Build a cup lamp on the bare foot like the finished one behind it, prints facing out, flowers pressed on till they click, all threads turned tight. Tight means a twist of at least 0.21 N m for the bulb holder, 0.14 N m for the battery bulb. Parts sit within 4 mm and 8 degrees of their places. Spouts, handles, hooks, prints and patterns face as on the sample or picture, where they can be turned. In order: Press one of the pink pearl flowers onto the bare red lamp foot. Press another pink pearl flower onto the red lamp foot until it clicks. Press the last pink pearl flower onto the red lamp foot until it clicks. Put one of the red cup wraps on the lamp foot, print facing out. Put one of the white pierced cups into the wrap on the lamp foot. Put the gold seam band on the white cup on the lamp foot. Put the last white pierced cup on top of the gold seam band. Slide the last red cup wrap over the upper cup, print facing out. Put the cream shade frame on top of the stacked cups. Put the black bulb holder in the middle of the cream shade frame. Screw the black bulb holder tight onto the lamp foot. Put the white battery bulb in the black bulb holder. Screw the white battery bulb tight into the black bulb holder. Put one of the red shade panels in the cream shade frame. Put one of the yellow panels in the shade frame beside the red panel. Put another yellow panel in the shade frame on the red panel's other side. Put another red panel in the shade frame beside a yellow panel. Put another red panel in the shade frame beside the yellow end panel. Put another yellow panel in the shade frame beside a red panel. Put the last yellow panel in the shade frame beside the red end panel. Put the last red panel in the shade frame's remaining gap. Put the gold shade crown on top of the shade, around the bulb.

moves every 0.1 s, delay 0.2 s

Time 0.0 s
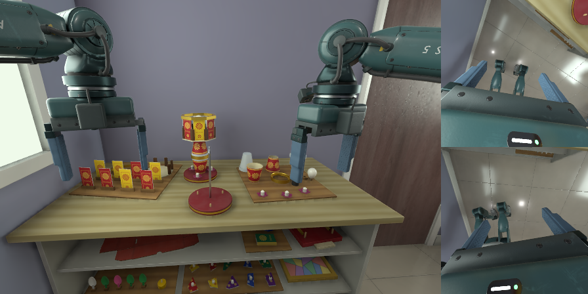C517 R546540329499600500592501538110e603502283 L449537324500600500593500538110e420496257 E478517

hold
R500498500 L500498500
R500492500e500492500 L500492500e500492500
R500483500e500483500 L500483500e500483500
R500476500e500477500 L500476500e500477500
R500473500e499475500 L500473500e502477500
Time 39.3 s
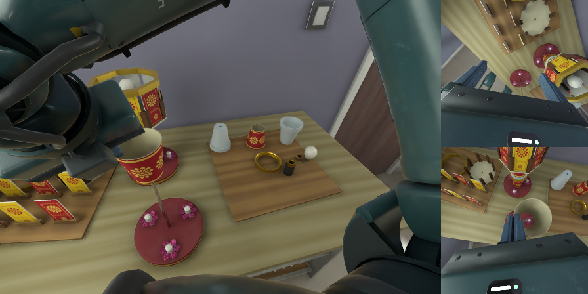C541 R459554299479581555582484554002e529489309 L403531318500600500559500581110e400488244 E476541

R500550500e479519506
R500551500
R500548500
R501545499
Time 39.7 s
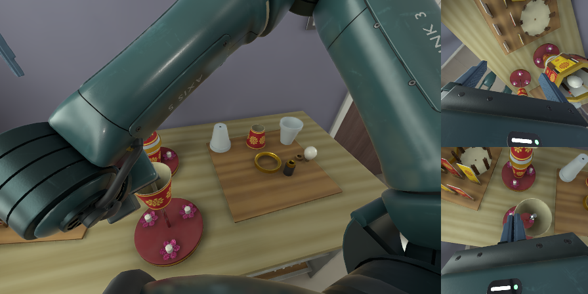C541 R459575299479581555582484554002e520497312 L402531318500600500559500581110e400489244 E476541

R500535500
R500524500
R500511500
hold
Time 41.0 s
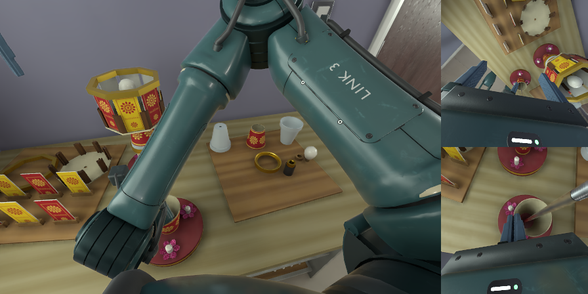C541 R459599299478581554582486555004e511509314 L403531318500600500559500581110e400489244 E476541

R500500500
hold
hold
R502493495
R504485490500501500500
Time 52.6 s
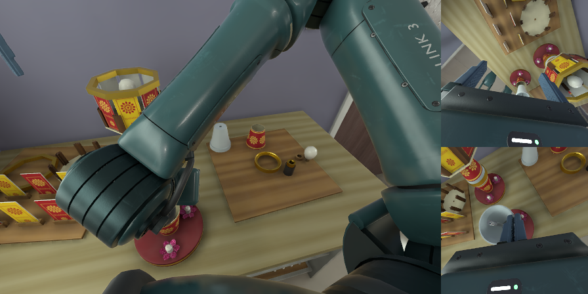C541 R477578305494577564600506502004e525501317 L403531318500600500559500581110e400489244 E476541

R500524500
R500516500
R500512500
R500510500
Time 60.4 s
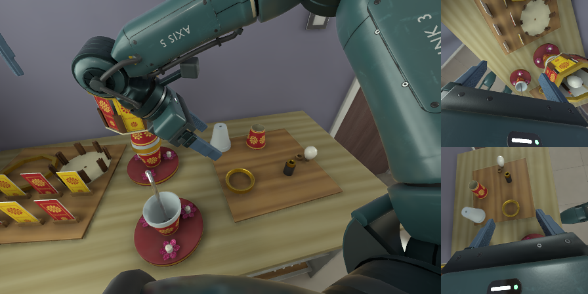C541 R490562320561577521534500406087e524491309 L403531318500600500559500581110e400489244 E476541

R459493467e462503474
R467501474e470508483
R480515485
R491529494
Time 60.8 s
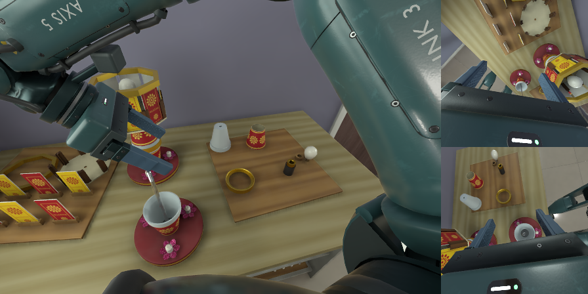C541 R471556306561576521533500406087e508491298 L403530318500600500559500581110e400488244 E476541

R498541499e490521511
R500547500
R500548500
R500545500
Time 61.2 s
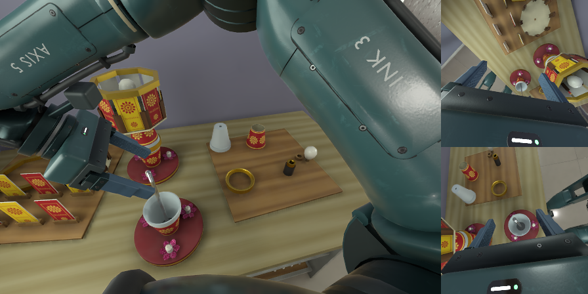C541 R468569303561576521533499406087e502499300 L403531318500600500559500581110e400489244 E476541

R500534500e493521508
R500523501e498520511
R500512500
R500504500
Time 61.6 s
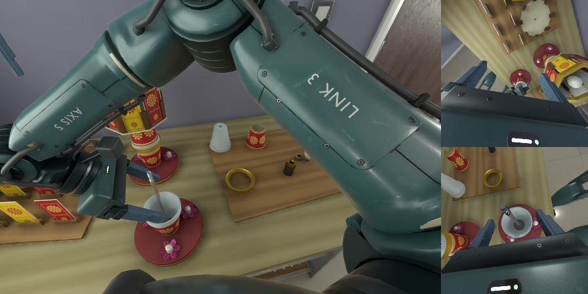C541 R468586303561576521533499406087e499509304 L403531318500600500559500581110e400489244 E476541

hold
hold
hold
hold
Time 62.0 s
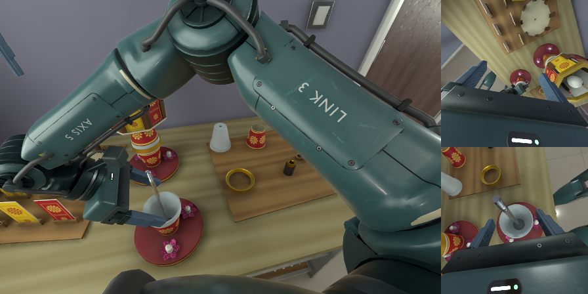C541 R468588303561577521533499406087e499510304 L403530318500600500559500581110e400489244 E476541

hold
R501500501
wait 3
R495494498
R490487497
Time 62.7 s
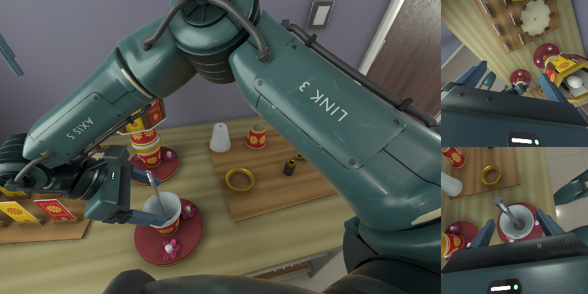C541 R468588303561577521533499406087e499510305 L403531318500600500559500581110e400489244 E476541

R490481498
R495477501500500500523
R509475509
R523475519
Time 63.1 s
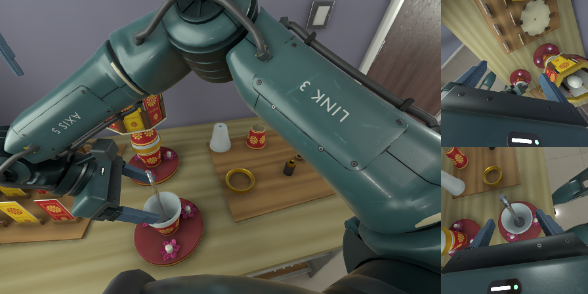C541 R465582302561577521533500406087e499507303 L403531318500600500559500581110e400489244 E476541

R536478529
R544483533
R548492535
R549501536e544490517
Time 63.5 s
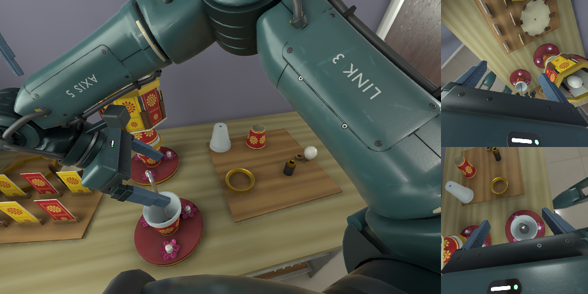C541 R475572311560577521533500406110e513499309 L403531318500600500559500581110e400489244 E476541

R547512535
R545521533
R542531530
R538538527500499500500
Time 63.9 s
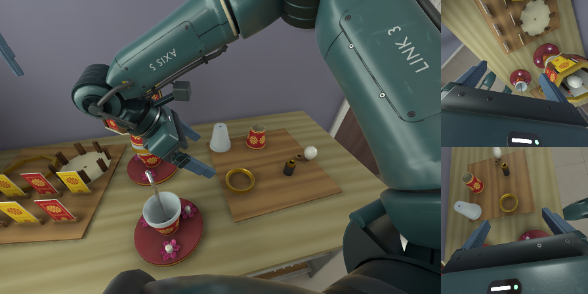C541 R495574326560577521533500406110e531498317 L403531318500600500559500581110e400489244 E476541

R533546524e522528520
R526549519e517535520
R518549513e513541519
R511543509e506536514
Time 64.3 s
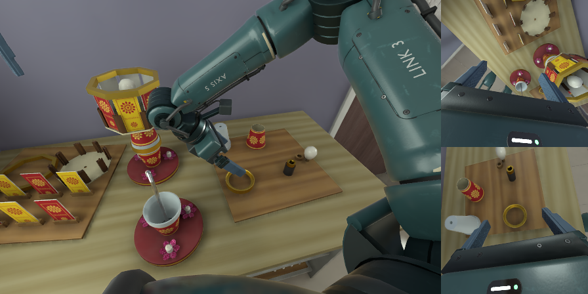C541 R510591337560577521534499406110e540509325 L403531318500600500559500581110e400489244 E476541

R506533505e504530510
R503521502e505524507
R501511500e504515504
Re501505501
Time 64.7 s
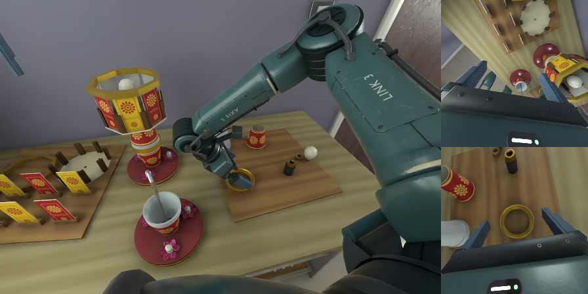C541 R515608340560577521534499406110e543522330 L403531318500600500559500581110e400489244 E476541

hold
hold
R500507501500500500487
R500515501
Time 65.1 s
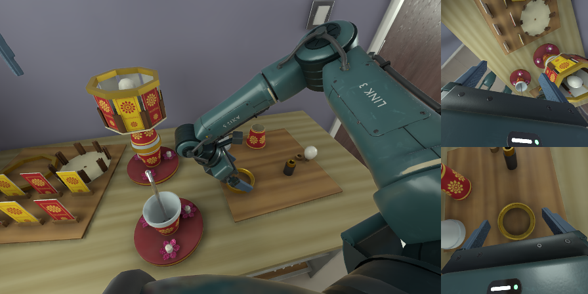C541 R515609340560577521534500406110e543523330 L402530318500600500559500581110e400488244 E476541

R500518500
R499516500
R499510500
hold
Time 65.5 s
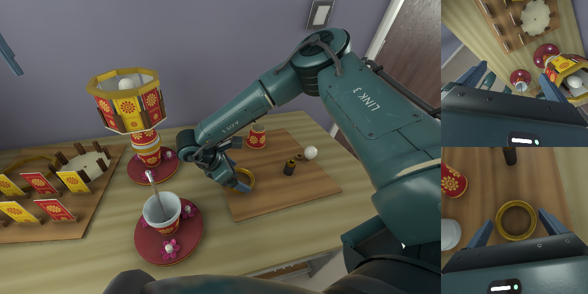C541 R515615341560577521534500406097e541527331 L403530318500600500559500581110e400488244 E476541

hold
R500500500500500500490
hold
hold
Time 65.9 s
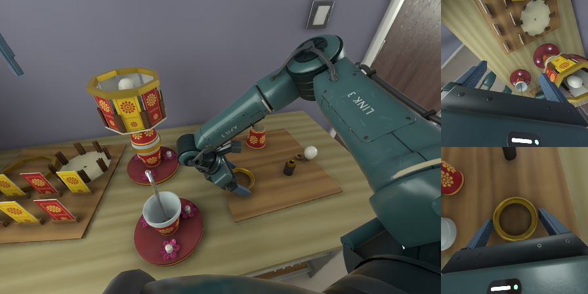C541 R515616340560577521534500406097e541528331 L403530318500600500559500581110e400488244 E476541

hold
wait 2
R500491500
R499481499
R495467496
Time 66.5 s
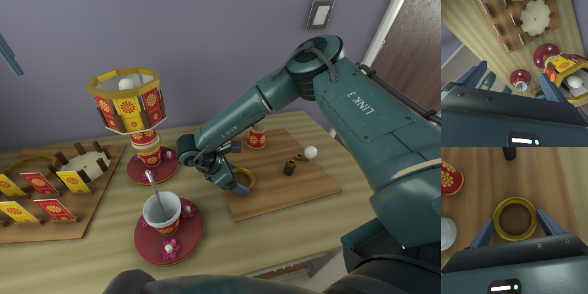C541 R515616340560577521534499406089e541527331 L403530318500600500559500581110e400489244 E476541

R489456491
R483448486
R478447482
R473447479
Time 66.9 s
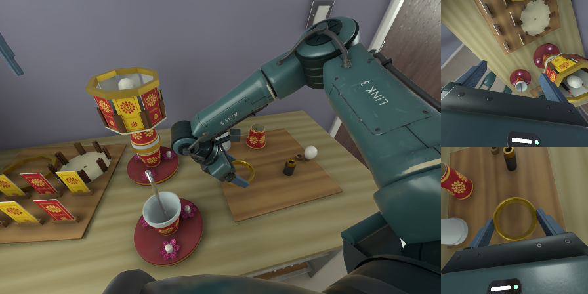C541 R512601338560577521534500406089e542518329 L403530318500600500559500581110e400488244 E476541

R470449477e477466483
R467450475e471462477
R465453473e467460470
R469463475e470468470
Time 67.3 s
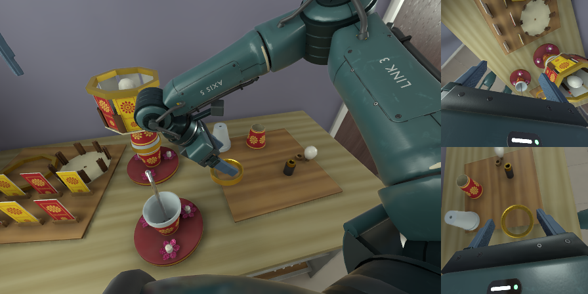C541 R500580329560577522534500406087e534504322 L403531318500600500559501581110e400488244 E476541

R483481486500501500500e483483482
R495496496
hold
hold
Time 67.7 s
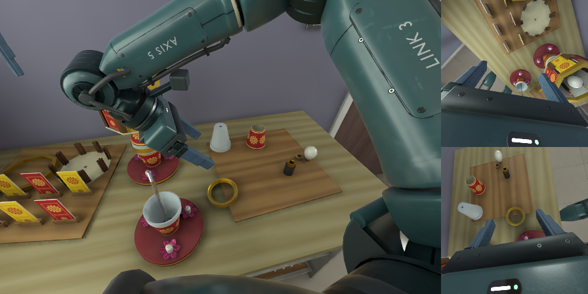C541 R490567321561577521533500406087e526496314 L403530318500600500559500581110e400489244 E476541

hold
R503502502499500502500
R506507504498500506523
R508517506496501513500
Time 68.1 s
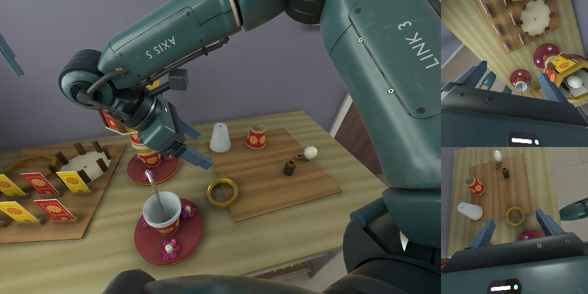C541 R491567321560577521533499406087e527496314 L403530318500600500559500581110e400489244 E476541

R508527507493501520500
R509536507491501527500
R508541507490501530500
R508542507489501532500e569532514
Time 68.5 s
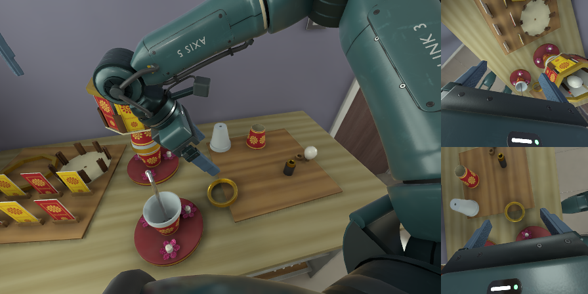C541 R493576324542590514532499405110e544500321 L403530318500600500559500581110e400489244 E476541

R507542507489501532500e570538508
R506541506489502533500e570543501
R505539505490502532500
R505536505492501527500
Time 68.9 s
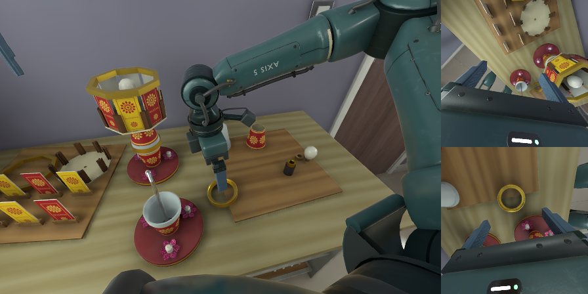C541 R496593326498600498531499405110e572516325 L403530318500600500559500581110e400488244 E476541

R504531505494501520500
R503524504497501512500
R502518502
R501510501500500501500
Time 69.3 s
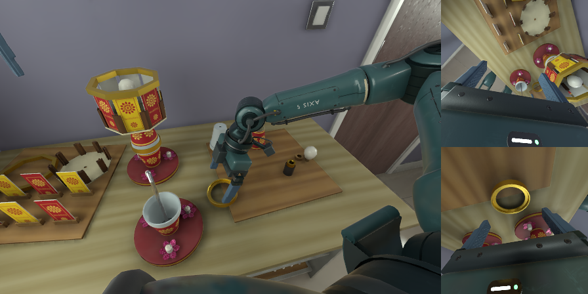C541 R499608329462592488529499404110e588531322 L403531318500600500559500581110e400489244 E476541

hold
hold
hold
R500507500500500500487
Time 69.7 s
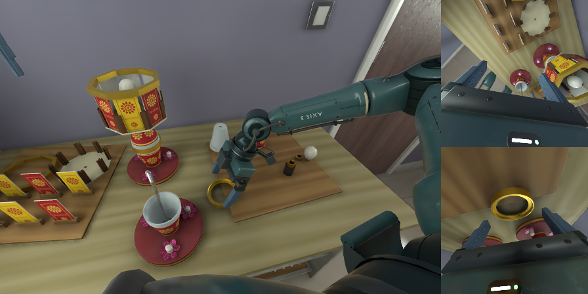C541 R499611329461591488529499404110e588532322 L403531318500600500559500581110e400489244 E476541

R500514500
R500518500499500500500
R499516500
R500511500
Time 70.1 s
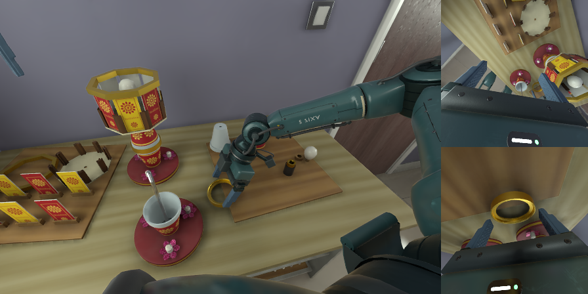C541 R499616329461591487529499404097e587534323 L403531318500600500559500581110e400489244 E476541

hold
hold
R500499500500500500490
hold
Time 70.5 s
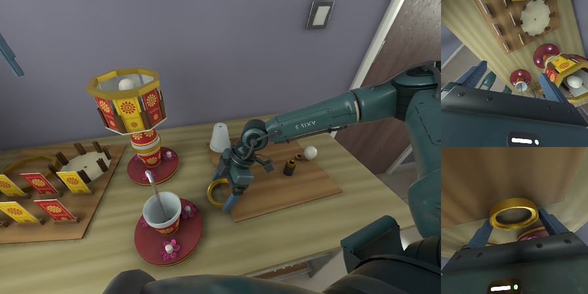C541 R499618329461591487529498404097e586535323 L403531318500600500559500581110e400489244 E476541

R500500500
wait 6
R500501499
hold
hold
R500493500
R500486500e502491498
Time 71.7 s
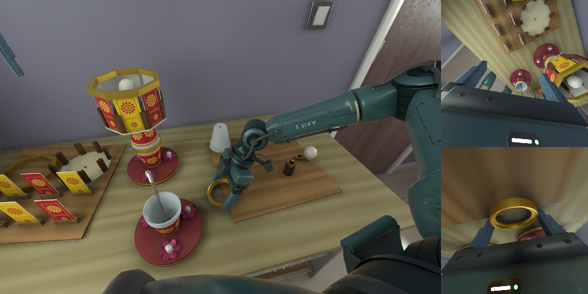C541 R499618329461591487529498404089e586535323 L403531318500600500559500581110e400489244 E476541

R500481500
R500483500
R500489500
hold
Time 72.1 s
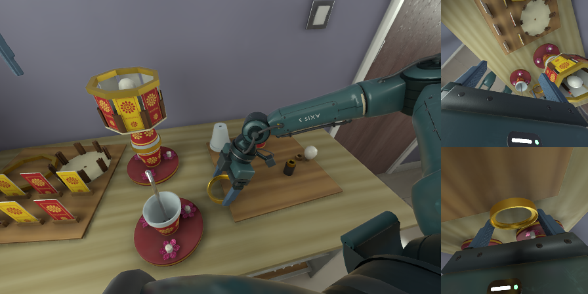C541 R499611329461591487529499404089e588532322 L403530318500600500559500581110e400488244 E476541

hold
hold
R499492500
R498481499500500501500
R497466497500500502500
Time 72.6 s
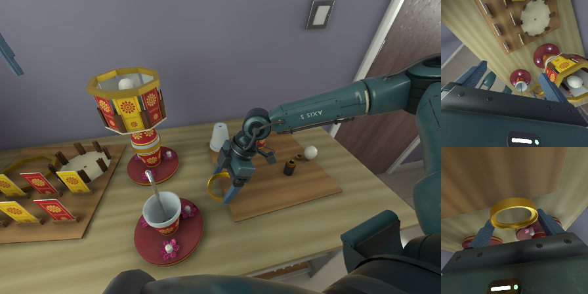C541 R499610329461591487529498404089e588531322 L403530318500600500559500581110e400488244 E476541

R495455495499500503500
R490446492498500503500e504482494
R485442489498500504500e501479495
R481442485499500504500e496479497
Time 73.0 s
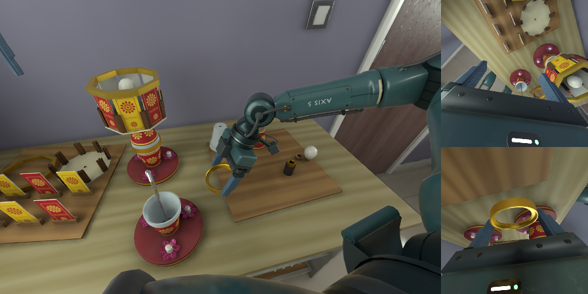C541 R497595327458590486529499404089e591526319 L403530318500600500559500581110e400488244 E476541

R478442483499500504500e492479499
R473446480499500504500e486476501
R468450476499500505500
R463459471499500505500
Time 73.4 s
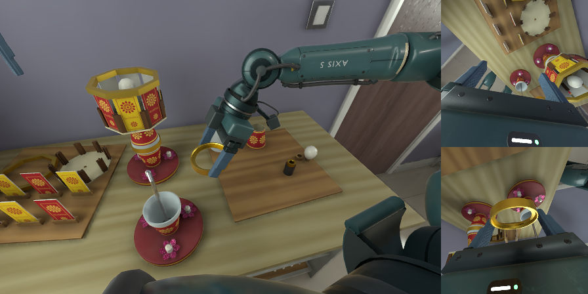C541 R489570321453587485529499404089e588516318 L403530318500600500559500581110e400488244 E476541

R459470469499500504500
R460488469498500503500
R464505473499500503500e467485505
R477523482
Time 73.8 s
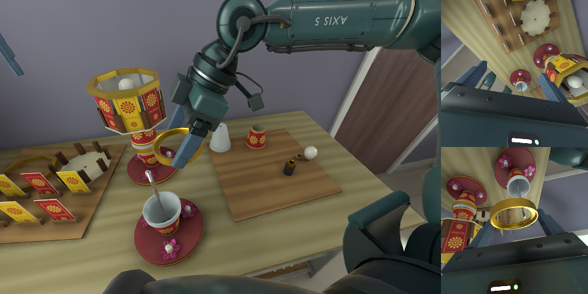C541 R473555309449584484529499404089e575507321 L403530318500600500559500581110e400488244 E476541

R489534491
R498543498
R500547500
R500548500e491513508
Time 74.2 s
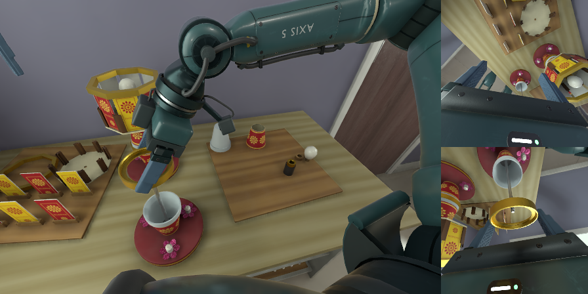C541 R465568302447583483528499404088e567508323 L403530318500600500559500581110e400488244 E476541

R500545500e488511507
R501534500
R501523500
R500512500
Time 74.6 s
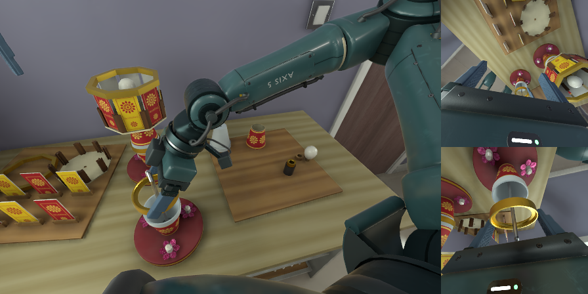C541 R465584302447583483529499404088e563513326 L403530318500600500559500581110e400488244 E476541

hold
hold
hold
hold
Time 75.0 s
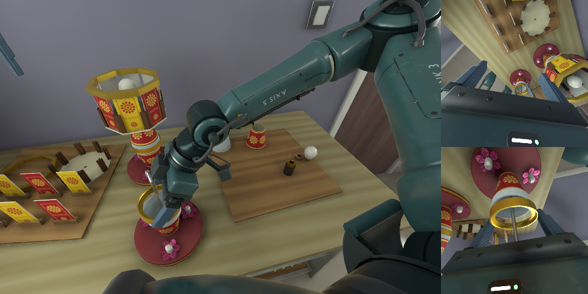C541 R465589302447583483528499404088e562514327 L403530318500600500559500581110e400489244 E476541

hold
R500502501
R500504501
R500506501
R500506500
R500506500
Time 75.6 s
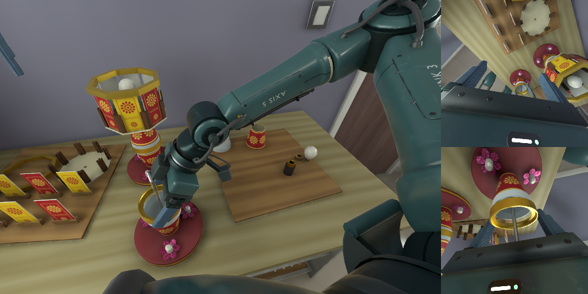C541 R465591302447583483528499404088e562515327 L403530318500600500559500581110e400489244 E476541

R500506500
R500506500
R500505500500500499522
R500503500
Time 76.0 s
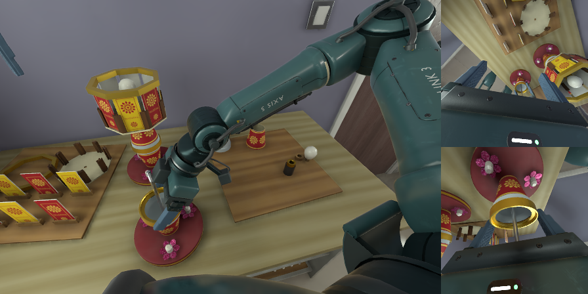C541 R465593302447583483528499404088e561516328 L403530318500600500559500581110e400489244 E476541

hold
hold
hold
hold
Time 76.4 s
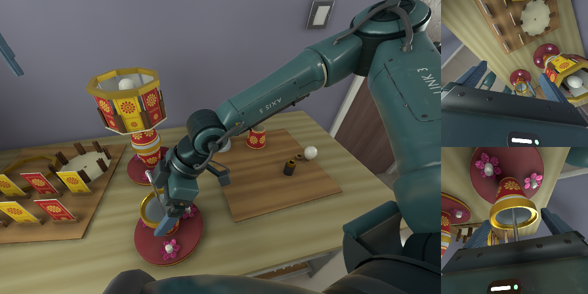C541 R465594302448583483528499404110e560516328 L403530318500600500559500581110e400489244 E476541

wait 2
R505493501
R510485504
R515480511501500499500
R517480520501500497462
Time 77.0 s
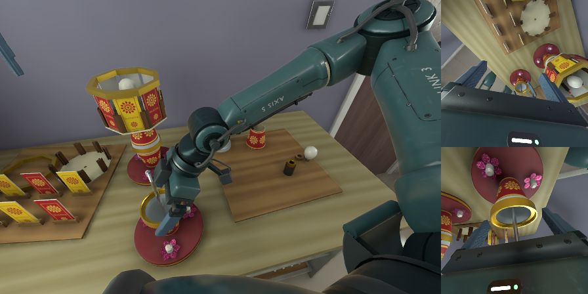C541 R467591303448583483528499404110e564515327 L403530318500600500559500581110e400489244 E476541

R520485535502501494500
R522492549503501490500
R523497558503501487500e505499498
R523499561503501487500e497498500
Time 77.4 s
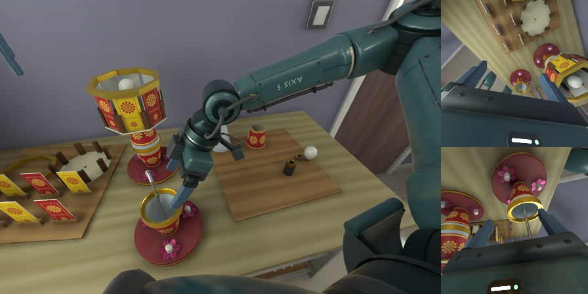C541 R475584317454588487528500404086e572516325 L403530318500600500559500581110e400489244 E476541

R523500563504501487500
R523502563504501486500
R522504563504501486500
R521505563504502486500
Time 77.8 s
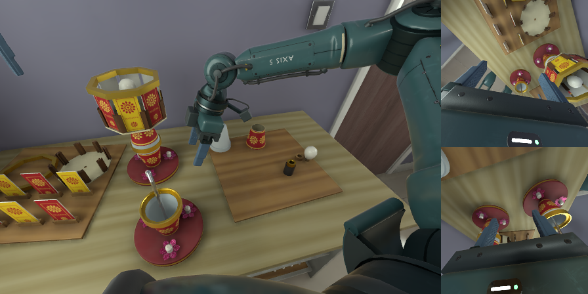C541 R484584343472595491526499404072e570516326 L403530318500600500559500581110e400488244 E476541

R522506563504502486500
R522508562504501487500
R520510558504501488500
R517512550504501490500
